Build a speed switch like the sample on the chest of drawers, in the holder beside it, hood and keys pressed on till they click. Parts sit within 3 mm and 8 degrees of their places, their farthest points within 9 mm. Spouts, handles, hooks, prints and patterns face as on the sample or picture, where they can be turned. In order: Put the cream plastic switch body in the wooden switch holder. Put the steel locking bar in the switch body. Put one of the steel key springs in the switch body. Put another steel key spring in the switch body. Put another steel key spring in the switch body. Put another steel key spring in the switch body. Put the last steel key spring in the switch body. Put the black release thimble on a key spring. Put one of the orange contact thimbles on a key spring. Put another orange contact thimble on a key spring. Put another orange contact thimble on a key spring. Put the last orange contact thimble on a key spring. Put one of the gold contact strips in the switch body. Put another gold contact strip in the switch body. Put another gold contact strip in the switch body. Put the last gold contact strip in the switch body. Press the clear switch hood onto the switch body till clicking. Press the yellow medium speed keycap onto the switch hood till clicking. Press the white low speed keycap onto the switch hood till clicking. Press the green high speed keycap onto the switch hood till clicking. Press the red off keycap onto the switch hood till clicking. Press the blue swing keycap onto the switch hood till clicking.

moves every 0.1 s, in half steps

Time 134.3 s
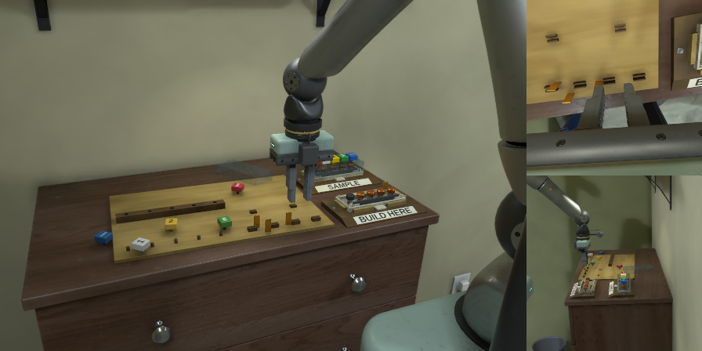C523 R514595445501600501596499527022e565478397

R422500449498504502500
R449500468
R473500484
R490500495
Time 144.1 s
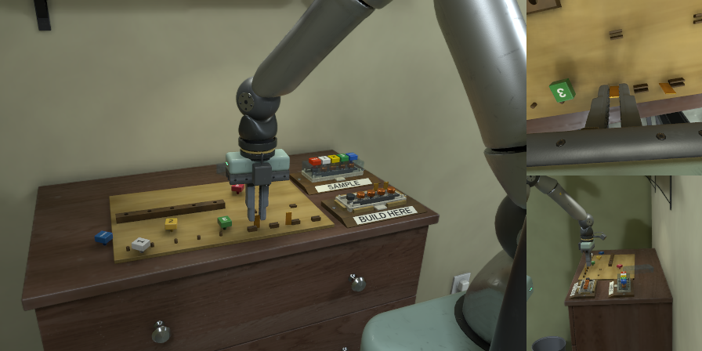C523 R496602441500600500597500524011e553484402

R500500500
hold
R500500500500500500497
R500500500500500500506
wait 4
R500490500
R502478500
R511460507
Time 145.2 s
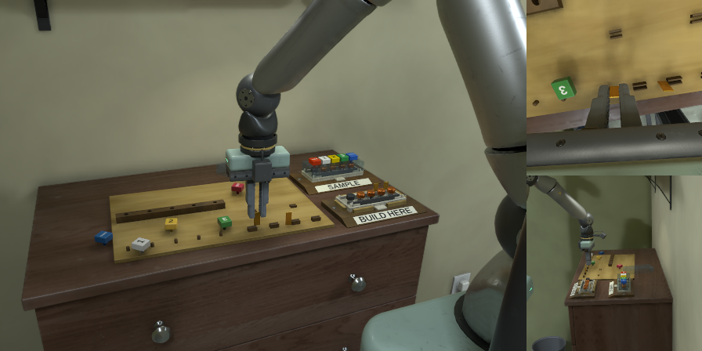C523 R497600441500600500597500523011e554483401

R527450516500498500500
R558458531500496500500
R585476545500494498500
R602490557500494500500
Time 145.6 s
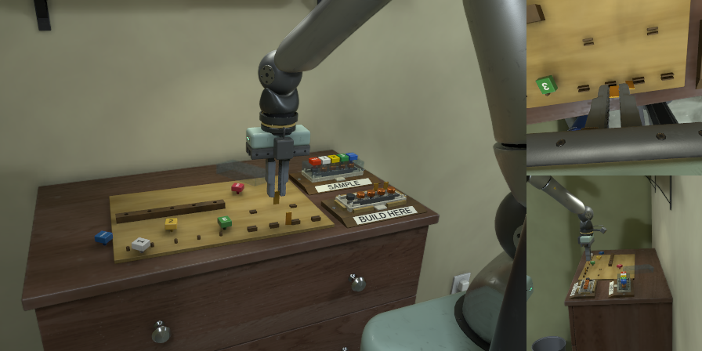C523 R508591448500600500596500526011e563479399

R607498561500492500500
R609500561500492500500
R609502561500492498500
R611502562500494498500
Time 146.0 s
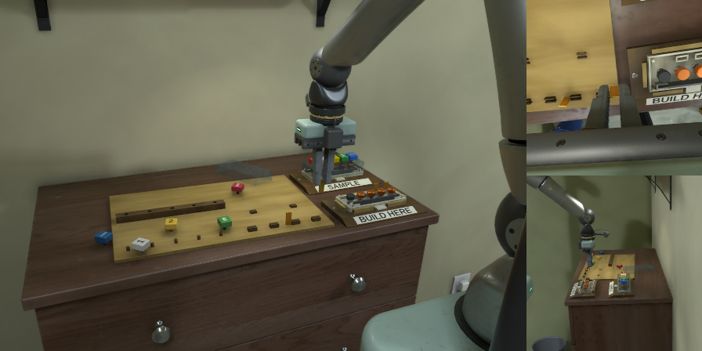C523 R533591461500600500595500532011e571478400

R607504561500494500500
R596514554500494500500
R579524543500494498500
R548524526
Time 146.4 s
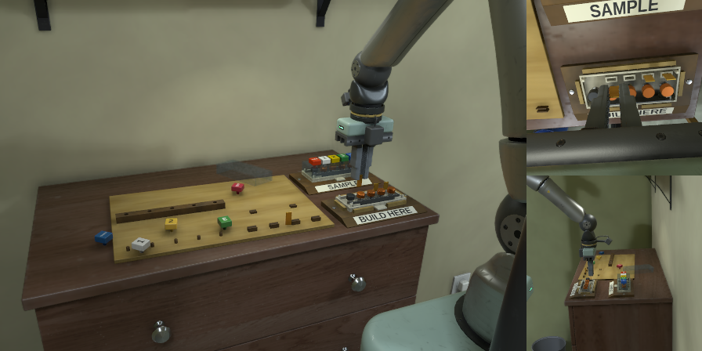C523 R554594473500600499593501536011e575479406

R521516512
R506508504
hold
hold
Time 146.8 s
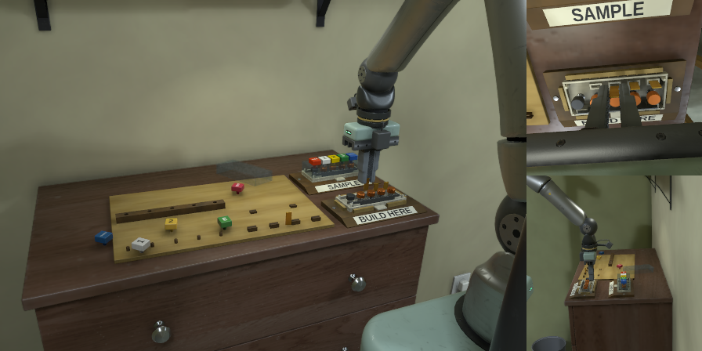C523 R556596475500600500593500537011e575480408

hold
R500502498
R502504500
R502506500
R500508500
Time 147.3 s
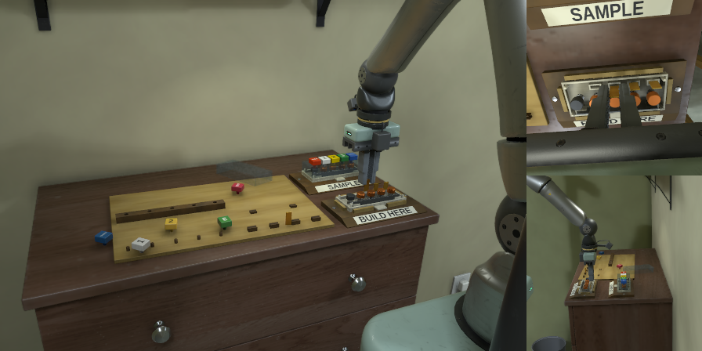C523 R557597475500600499593500537011e575480409

R500510500
R500512500
R500512500
R500510500
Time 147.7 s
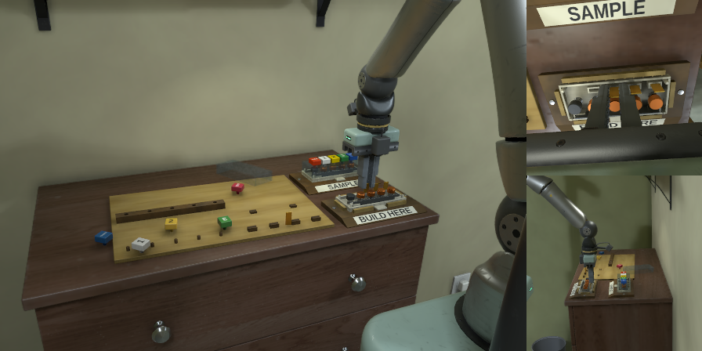C523 R557600475500600499593500537011e575481410

R500506500
hold
hold
R500502500500500500510
R500502500500500500504
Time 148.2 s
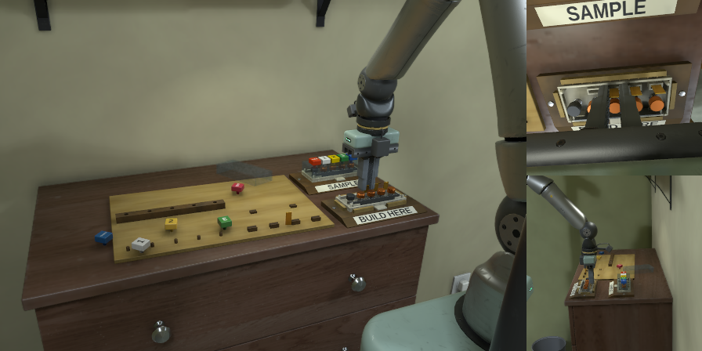C523 R557600475500600499593500537011e575481411

hold
hold
hold
hold
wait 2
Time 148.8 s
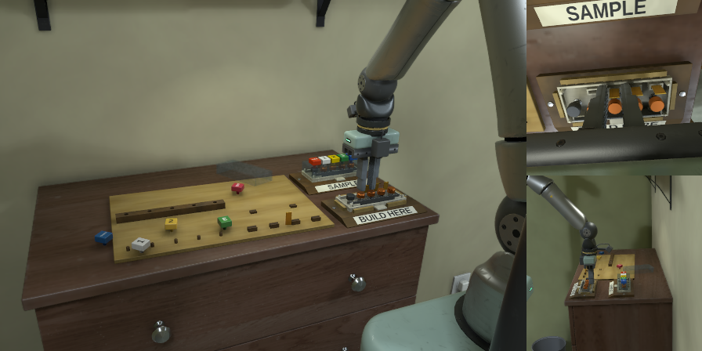C523 R557601475500600499593500537015e575481411

R500490500
R498482500
R492474495
R483472489500502500500
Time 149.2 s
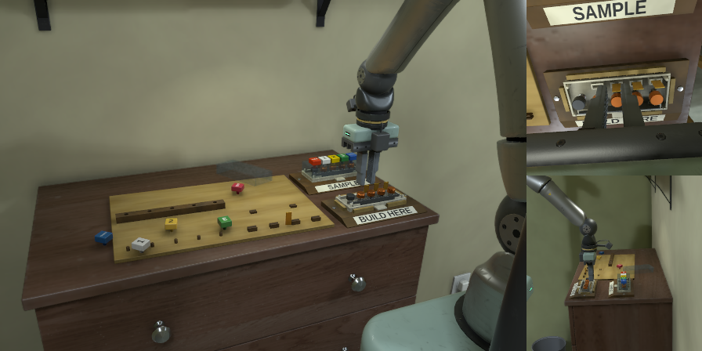C523 R556597474500600499593500537015e575480408

R458480472500506500500
R432494454500510500507
R411500440500514500500
R399500431500516500500
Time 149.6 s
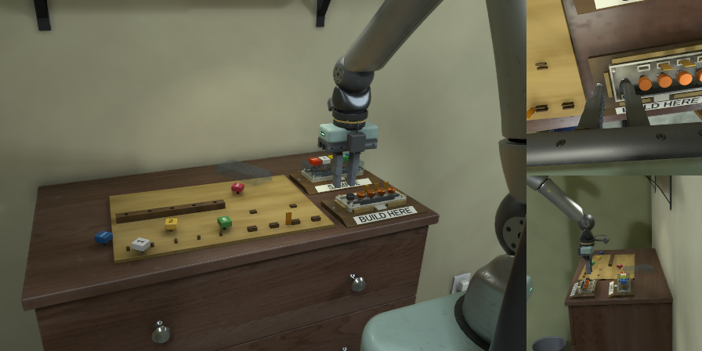C523 R539595463500600500596500528022e573478403

R396500429500516500500
R397500431500514500500
R407500438500514502500
R418500445500512502500
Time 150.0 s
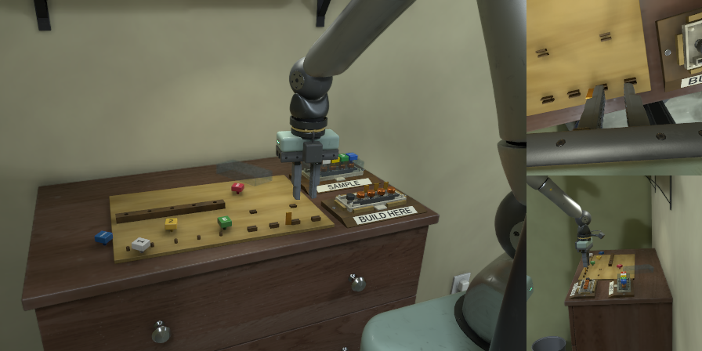C523 R518595449500600500598500517022e567478398

R445500463500508500500
R471500482500504500500
R491500493
hold
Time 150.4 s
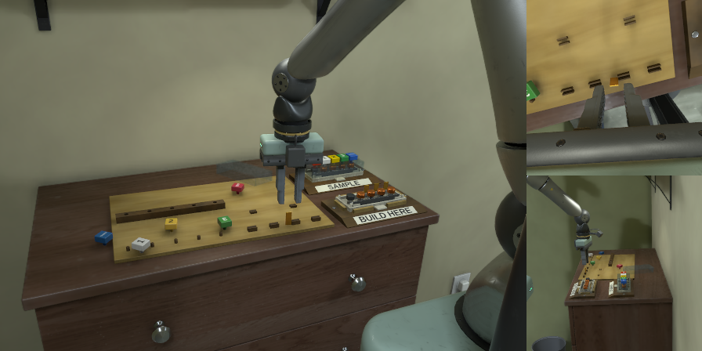C523 R512595445500600500599500514022e564479397

hold
hold
R500510500500498500500
R500520500
R500528500500498500500e483508507
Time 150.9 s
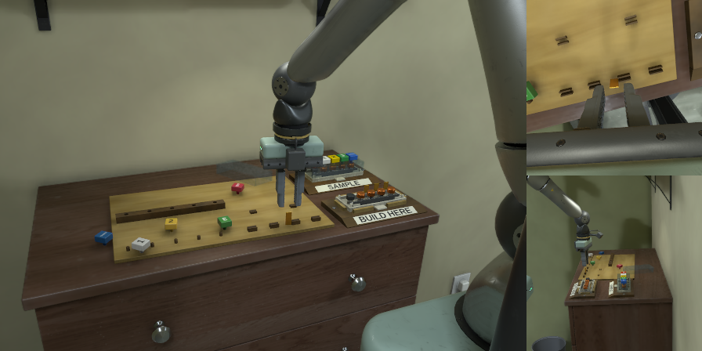C523 R512597445500600500599500515022e563479398

R500528500e481508508
R500522500500498500500e487506509
R500516500
R500508500
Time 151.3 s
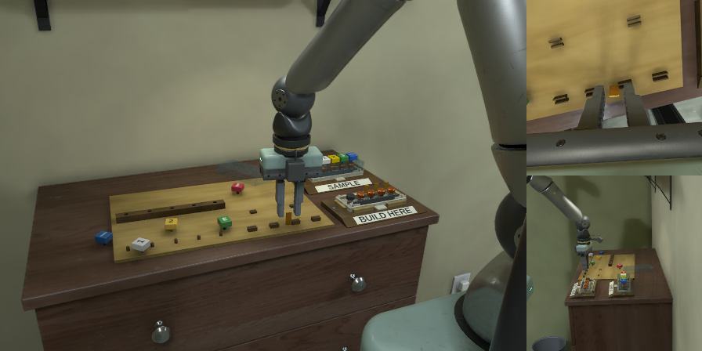C523 R512602445500600500599500517022e560481400

hold
hold
R500500500500500500487
hold
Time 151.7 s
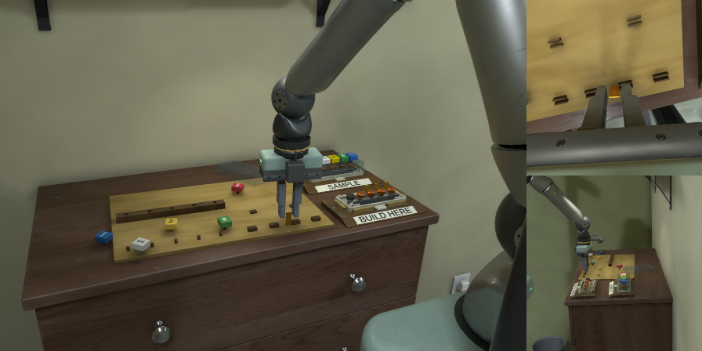C523 R512602445500600500599500517011e560481400

hold
hold
R500500500500500500497
R500500500500500500506
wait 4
R500492500
R502482500
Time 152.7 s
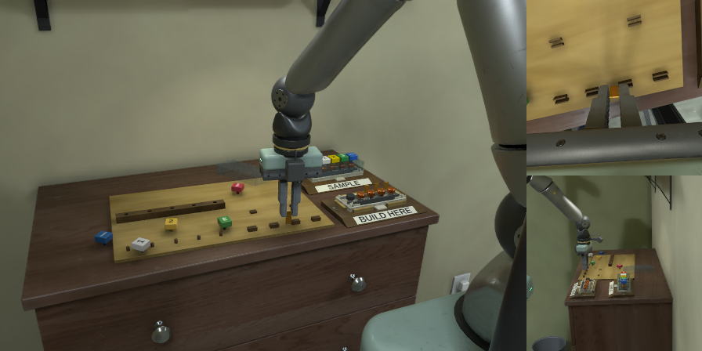C523 R512601445500600500599500517011e560481400

R508464505
R519452514500498500500
R542458532500492500500
R566472548500488500500
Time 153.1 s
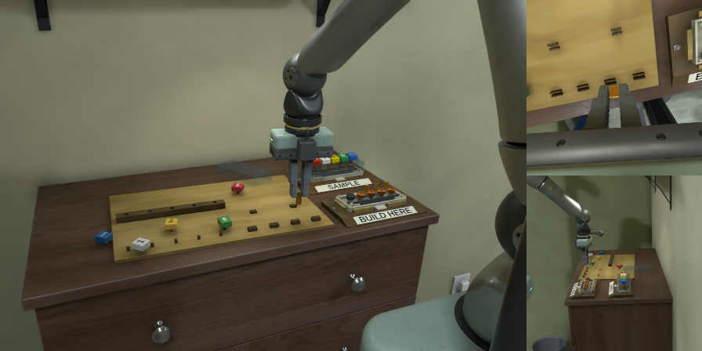C523 R519592450500600500598500521011e566478397

R583486559500488500500
R591496566500486500500
R595502568500486498500
R593506566500486498500
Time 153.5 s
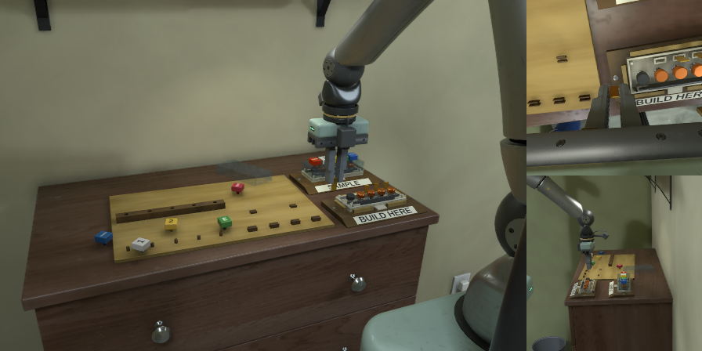C523 R539591464500600500595500531011e572478399

R578516555500488500500
R561526543500490500500
R538524527
R517514513502498498500
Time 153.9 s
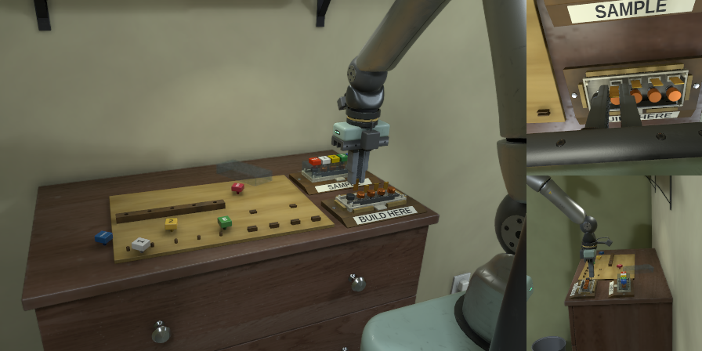C523 R551596472500600500593500537011e573479406

R504506502
hold
hold
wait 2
R500504500
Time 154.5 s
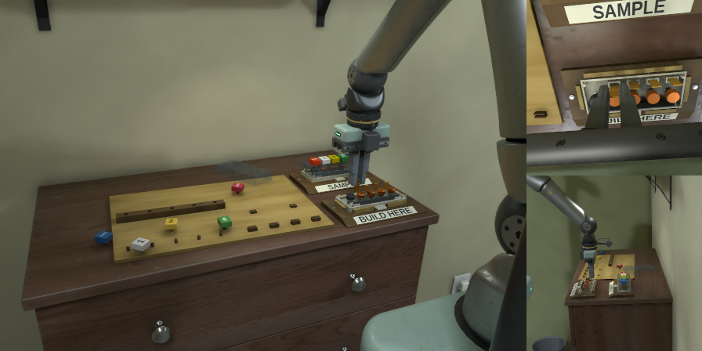C523 R551596472501600501593499537011e573480406

R500508500
R500510500
R500510500
R500510500
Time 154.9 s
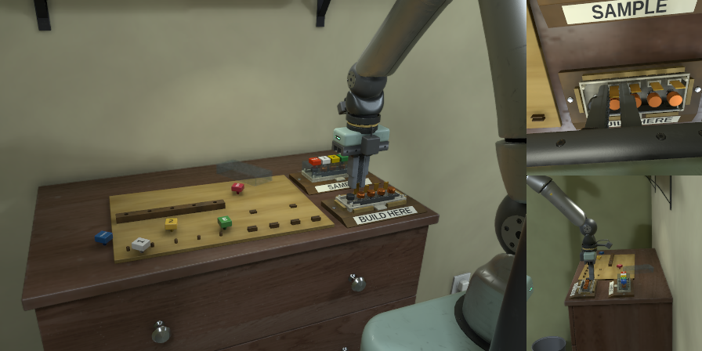C523 R551599472501600501593499537011e573480408

R500510500
R500512500
hold
R500504500
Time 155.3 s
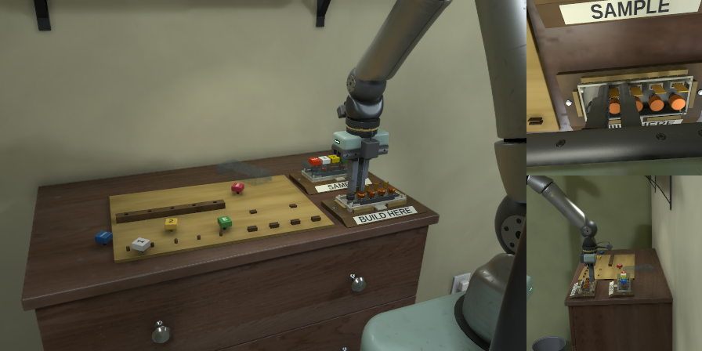C523 R551600472500600501593499537011e572481409

R500500500
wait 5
R500500500500500500510
R500500500500500500504
hold
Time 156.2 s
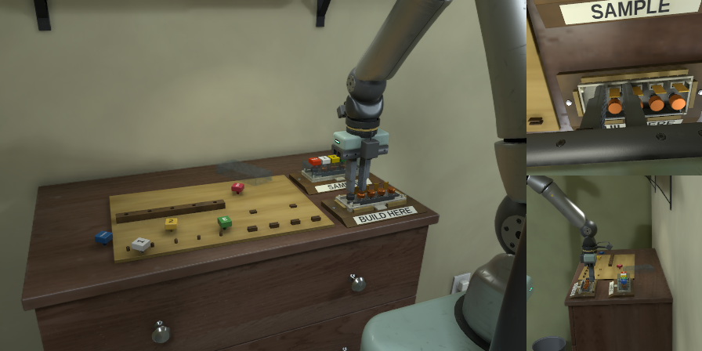C523 R551600472501600501593499537015e572481409

hold
hold
hold
R500490500
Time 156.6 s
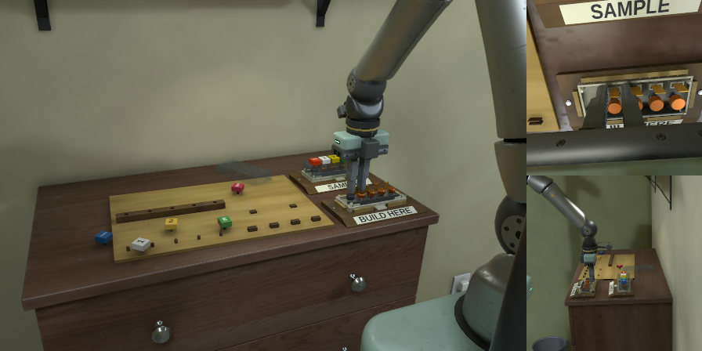C523 R551600472501600501593499537015e572481409

R498478502
R489462507498498500500
R475454514498496500500
R445466530498490500500
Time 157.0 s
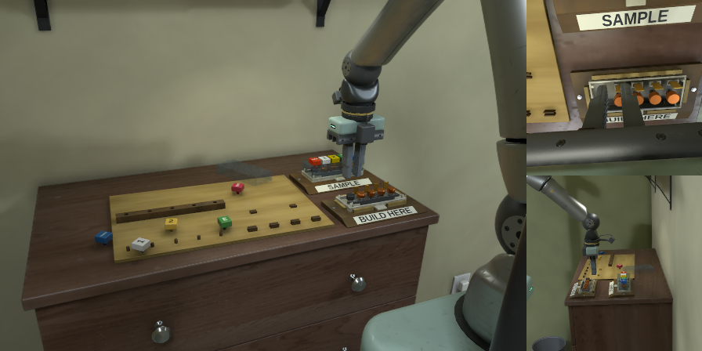C523 R546592475501600500592500539015e573480406

R416482545496484500540
R397496556496482500540
R391500559496480500540
R389500559496480500523
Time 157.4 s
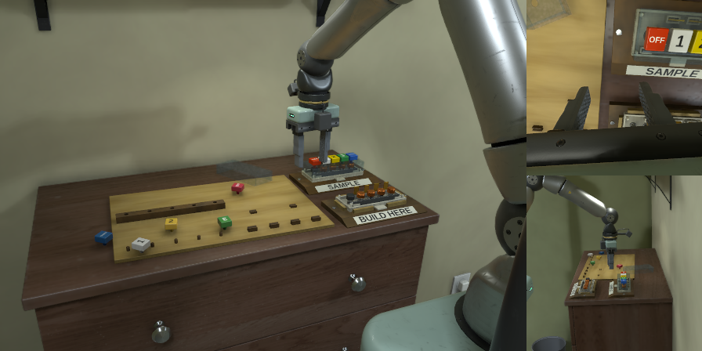C523 R524590487502600496585500552070e563487418

R387500561496478502500
R389500561496478502500
R391504561498480502500
R399514556498482500500
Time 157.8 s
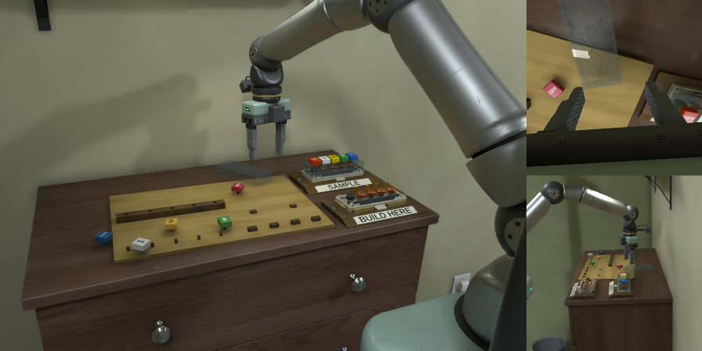C523 R499591500502600493576503565072e550503432

R412520549498484500500
R439522533500488502500
R470516518500494502500
R489506507
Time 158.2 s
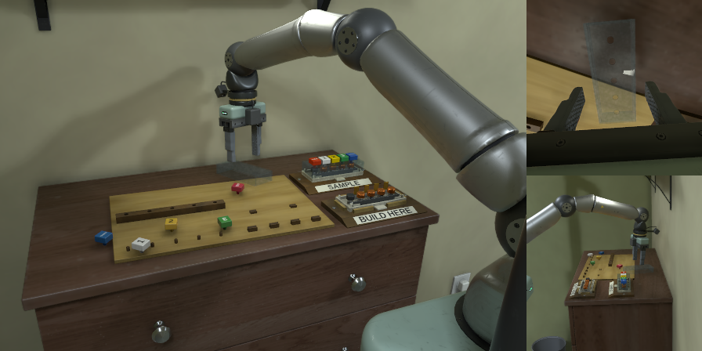C523 R488595506503600492571504570072e541518440

hold
hold
hold
hold
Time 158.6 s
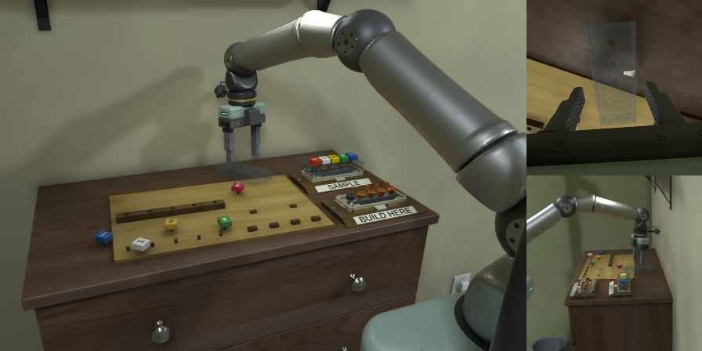C523 R488595506502600492571504570072e540519440

R500512500
R500524500500502500500
R500534500
R500536498
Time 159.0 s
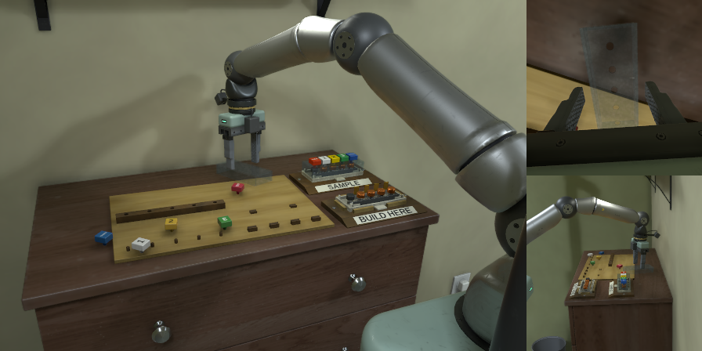C523 R488601506502600492572504570072e540520441

R500530498
R500520498
hold
hold
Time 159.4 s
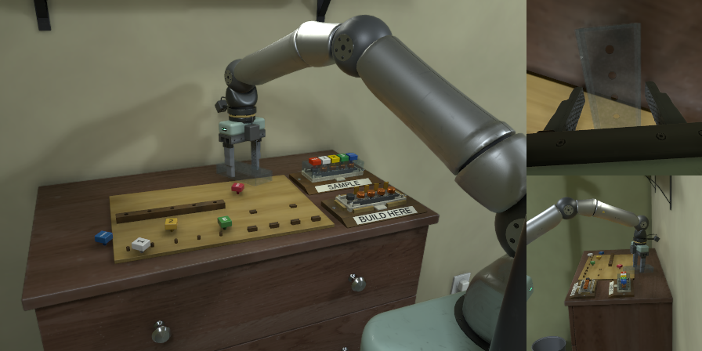C523 R488605506502600492572504570072e540521441

R500500500500500500469
hold
hold
hold
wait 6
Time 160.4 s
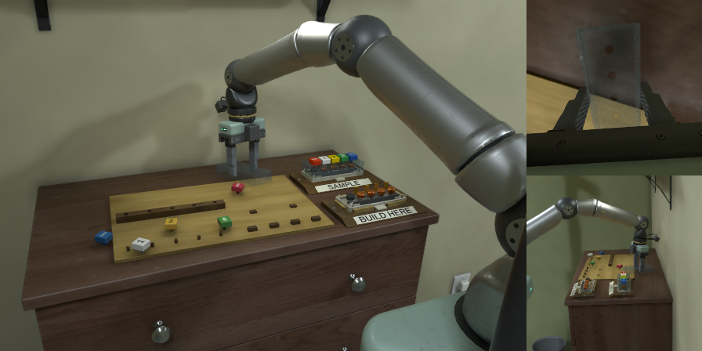C523 R488605506502600492572504570058e540521441

R500490500
R500476500
R502452500
R508434497500498500500
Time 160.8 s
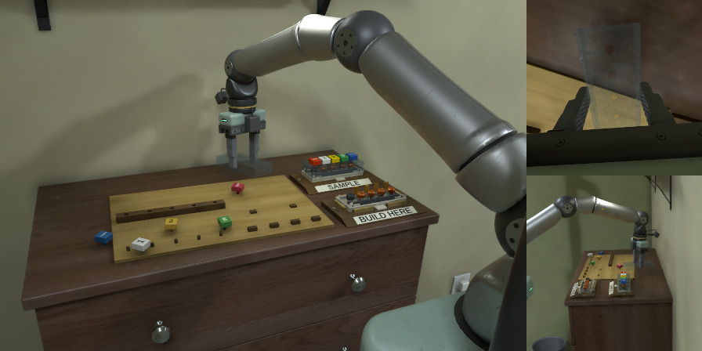C523 R488597506502600492572504570058e540519440

R529436484500486502500
R555452470500474502500
R584474459502460502500
R605490447504450504500
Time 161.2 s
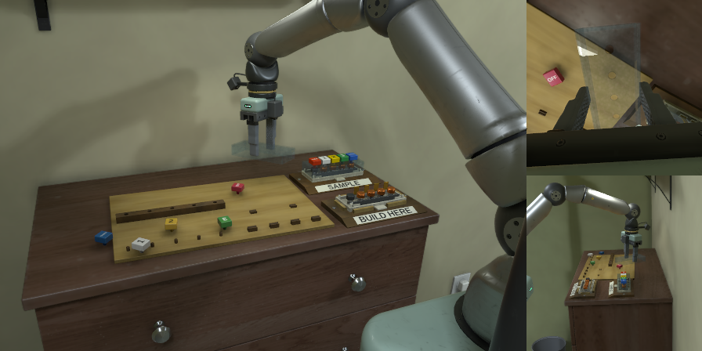C523 R503589498502600494553504585058e550504434

R615498439502446504500
R620498438502444502500
R618500438502444502500
R620500438502444502500
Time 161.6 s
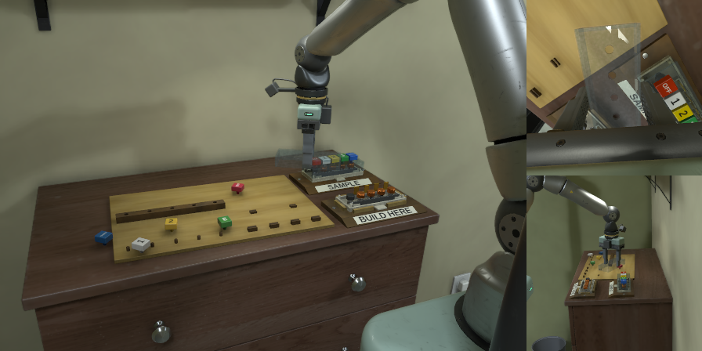C523 R529588485501600497512503599058e568487421

R619500440502442502500
R615502441502444502500
R605514445502450502500
R588524453502458500500
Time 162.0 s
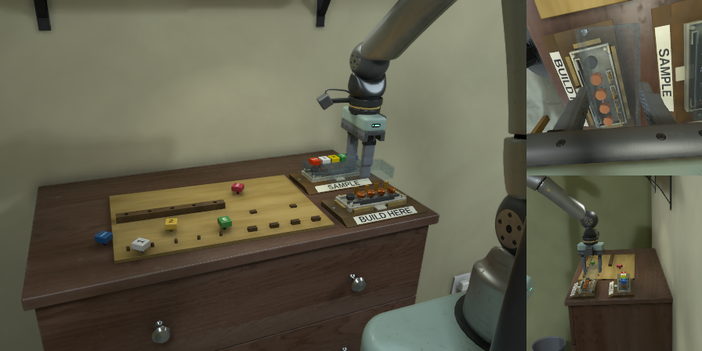C523 R553591472499600500472500596058e581479407

R555524470502472500500
R525518486500486500500
R508510497
hold
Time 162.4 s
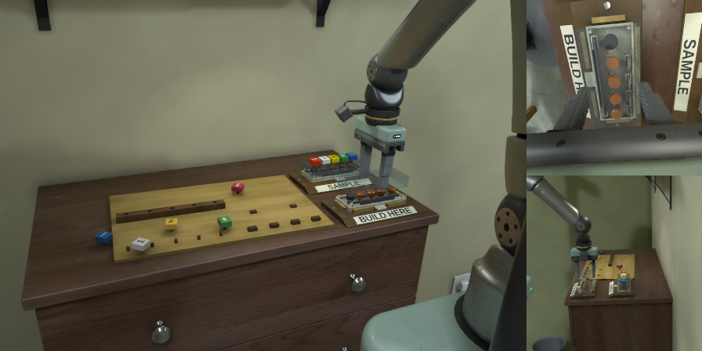C523 R559594469499600500463500593058e584478404

hold
R500506500
R500514500
R498518500
R498518500
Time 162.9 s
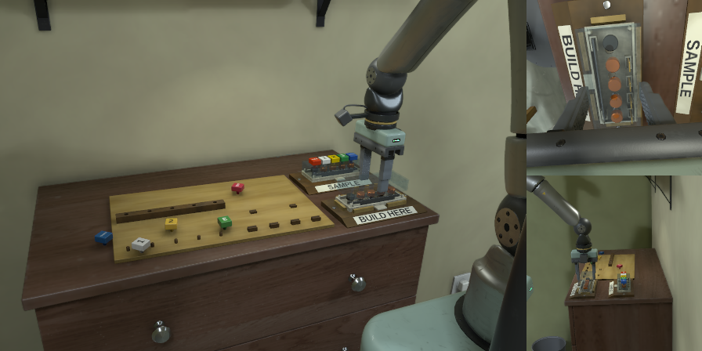C523 R559597469499600500463500593058e583478406

R500516500
R500512500
R500510500
R500510500
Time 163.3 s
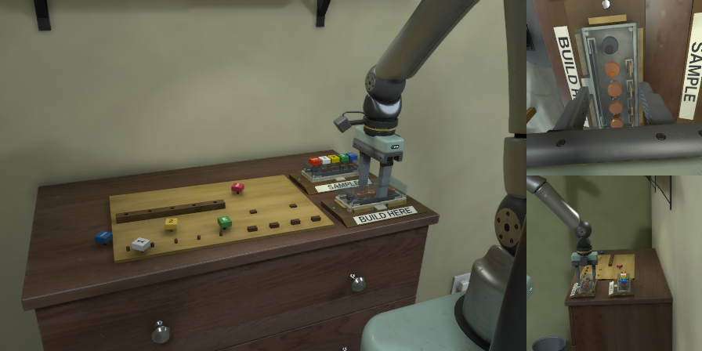C523 R559600469499600500463500593058e583479408

R500512500
R500514500
R500520500
R500524500
